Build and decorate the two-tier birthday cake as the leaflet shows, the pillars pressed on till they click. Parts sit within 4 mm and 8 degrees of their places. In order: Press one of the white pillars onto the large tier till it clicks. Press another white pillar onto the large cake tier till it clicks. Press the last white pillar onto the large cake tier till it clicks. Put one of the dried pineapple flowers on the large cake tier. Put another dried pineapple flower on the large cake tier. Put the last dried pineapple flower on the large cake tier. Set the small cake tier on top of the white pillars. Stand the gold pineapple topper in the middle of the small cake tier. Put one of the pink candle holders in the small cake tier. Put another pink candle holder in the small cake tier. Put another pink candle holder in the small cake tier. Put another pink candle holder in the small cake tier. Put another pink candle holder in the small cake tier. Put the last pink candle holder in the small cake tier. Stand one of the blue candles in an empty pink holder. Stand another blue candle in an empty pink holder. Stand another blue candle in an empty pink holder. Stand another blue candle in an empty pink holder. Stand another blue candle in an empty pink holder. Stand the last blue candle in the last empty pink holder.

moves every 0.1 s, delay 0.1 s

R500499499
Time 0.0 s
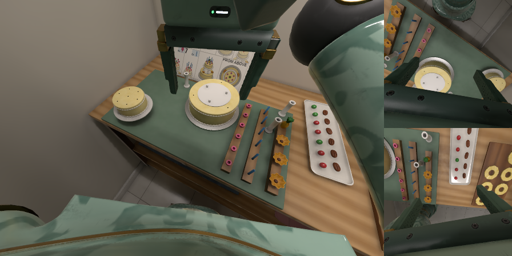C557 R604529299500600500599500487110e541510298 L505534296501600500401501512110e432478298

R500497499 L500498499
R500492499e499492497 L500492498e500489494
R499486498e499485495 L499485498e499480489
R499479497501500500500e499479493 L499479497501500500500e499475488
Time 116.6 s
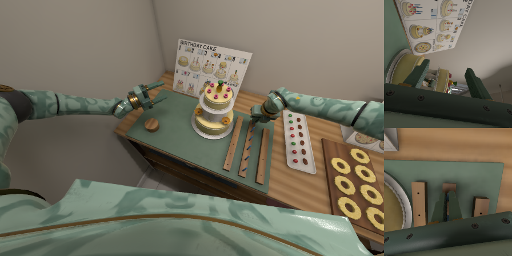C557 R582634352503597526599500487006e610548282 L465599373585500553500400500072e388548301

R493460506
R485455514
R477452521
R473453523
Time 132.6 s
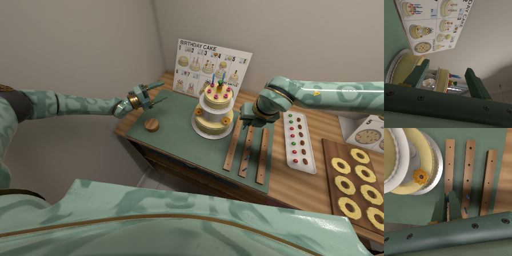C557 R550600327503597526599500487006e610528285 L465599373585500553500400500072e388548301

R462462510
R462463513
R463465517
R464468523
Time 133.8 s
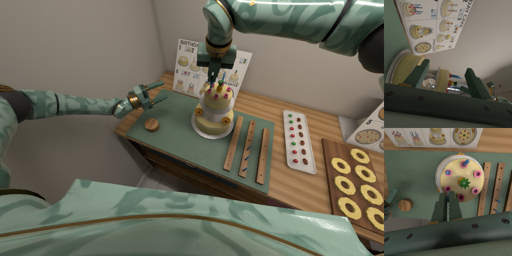C557 R517573358504597525599500487006e574515303 L465599373585500553500400500072e388548301

hold
hold
R501506500
R500511500
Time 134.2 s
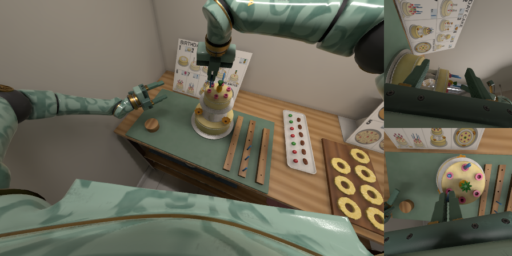C557 R517573359504597526599500487006e573515303 L465599373585500553500400500072e388548301

R500514500
R500513499
R500508499
hold
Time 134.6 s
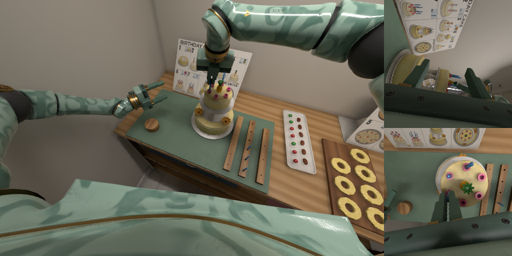C557 R517578359504597526599500487006e573518303 L465599373585500553500400500072e388548301

hold
hold
hold
R501500500500500500510
hold
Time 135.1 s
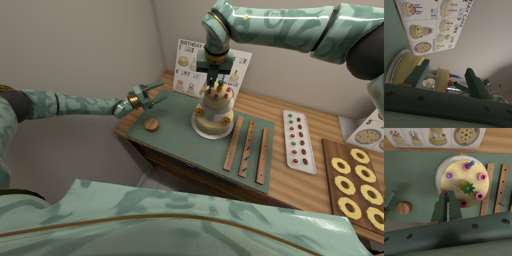C557 R517579359503597526599500487006e573519304 L465599373585500553500400500072e388548301

hold
R500499499
R500497499
R500487499e501496499
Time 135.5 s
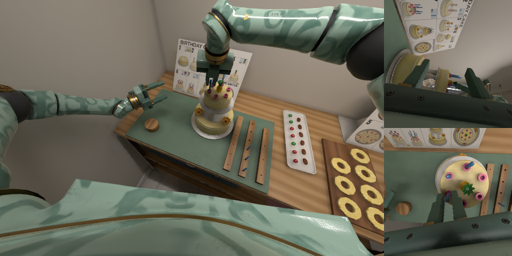C557 R517579359504597526599500487016e574519303 L465599373585500553500400500072e388548301

R500475499e501491498
R503469496e503484497
R508473492499500500500
R519493482498500500500
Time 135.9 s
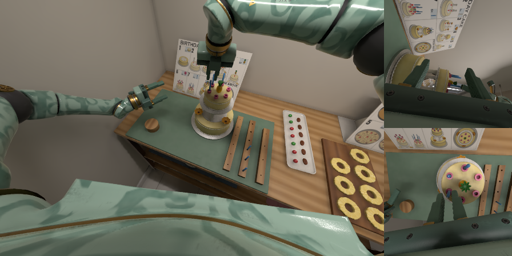C557 R517571358503596526599500487016e574515303 L465599373585500553500400500072e389549301

R529513475498500501500
R534527470498500501500
R534533470498500500506
R532536471497500500500
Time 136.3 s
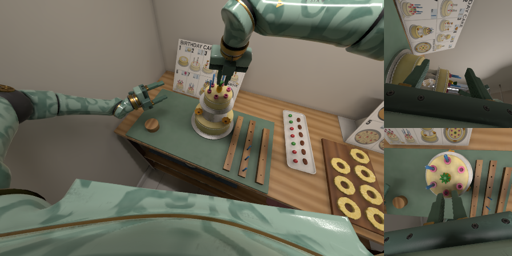C557 R527574349502597524599501487016e587516299 L465599373585500553500400500072e389549301

R531538471497500500500
R531538472497500500500
R530538472497500500500
R529539472
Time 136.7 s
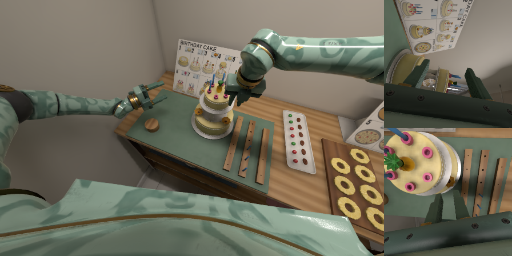C557 R542591336502598520599500487022e604526290 L465599373585500553500400500072e389549301

R529539473498500500500
R529539473498501500500
R529539473497501500500
R529539474
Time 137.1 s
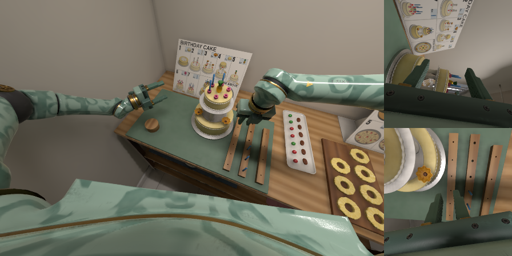C557 R554608325502598517599500487022e614534281 L465599373585500553500400500072e389549301

R528539475498500500500
R524533478498500500500
R517524484
R509512491
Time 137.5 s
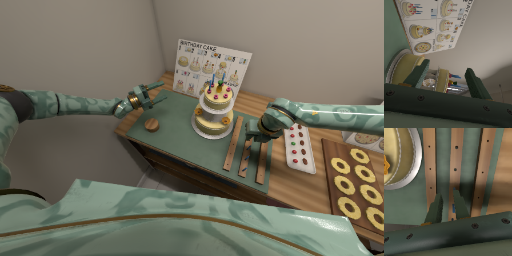C557 R564622315502599514599500487022e620540273 L465599373585500553500400500072e388549301

hold
hold
hold
hold
R499510500
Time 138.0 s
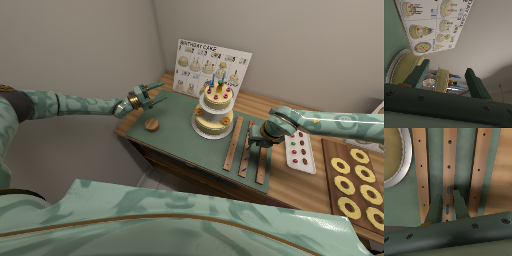C557 R566624314502599514599500487022e621540272 L465599373585500553500400500072e389549301

R499520501
R499525500
R500522501
R500514500
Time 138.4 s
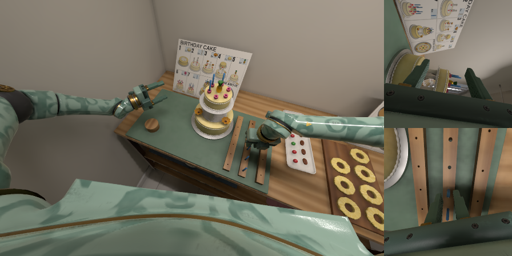C557 R565631314502599514599500487022e619544273 L465599373585500553500400500072e389549301

R499506499
hold
R500500500
hold
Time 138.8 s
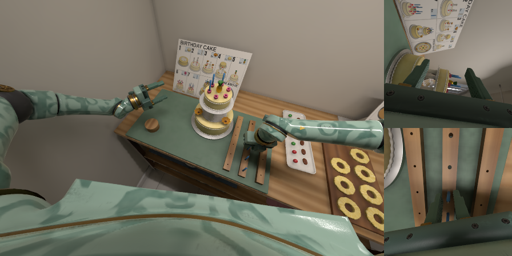C557 R565635314502599514599500487022e618546274 L465599373585500553500400500072e389549301

R500499500500500500485
hold
hold
hold
R500492500
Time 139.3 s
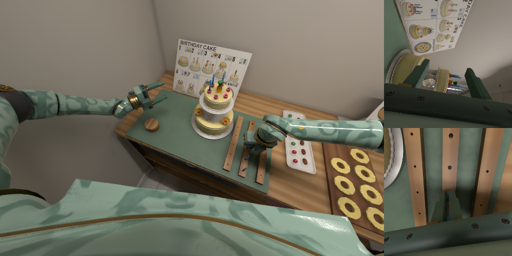C557 R565635314502599514599500487006e618546274 L465599373585500553500400500072e389549301

R500479500
R499464503
R495454508
R490449516
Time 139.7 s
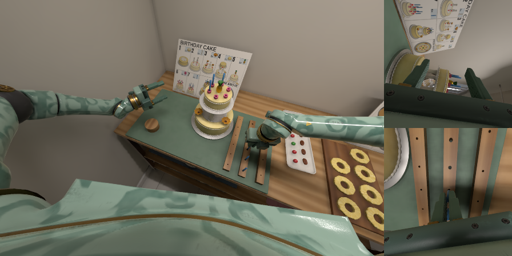C557 R565625315502599514599500487006e620539274 L465599373585500553500400500072e389549301

R485450524
R481452531
R479455534
R478456535
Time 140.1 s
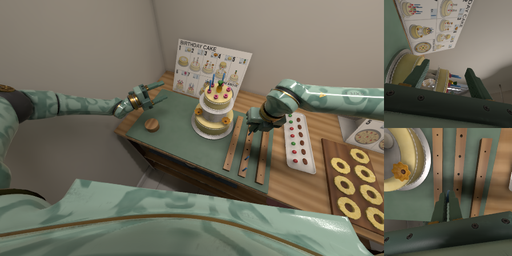C557 R560607324502599514599500487006e616532279 L465599374585500553500400500072e389549301

R477458536
R477460537
R477462538
R476463539
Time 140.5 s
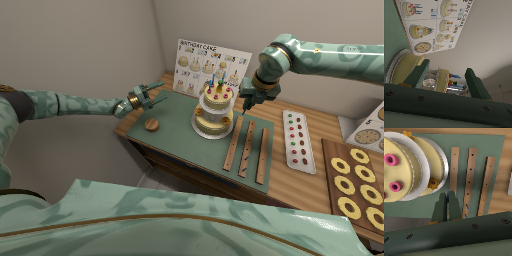C557 R551589339502599514599500487006e606523289 L465599373585500553500400500072e389549301

R475465541500499501500
R476471538
R481483531
R488493520
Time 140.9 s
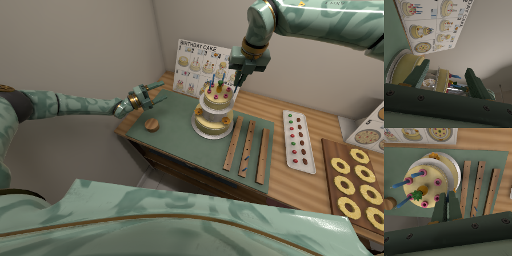C557 R540574357501599513599500487006e587515299 L465599373585500553500400500072e389549301

R495499509
hold
hold
hold
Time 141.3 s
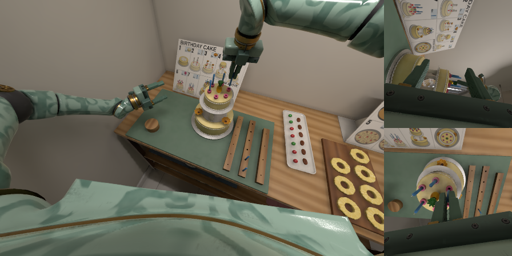C557 R537574361501599513599500487006e584515300 L465599373585500553500400500072e389549301

R500506499
R501511499
R501514499e502511501
R501513500e502512501
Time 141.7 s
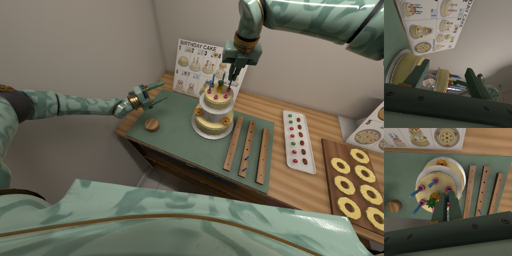C557 R538577361501599514599500487006e585518300 L465599373585500553500400500072e389548301

R500509500
hold
hold
hold
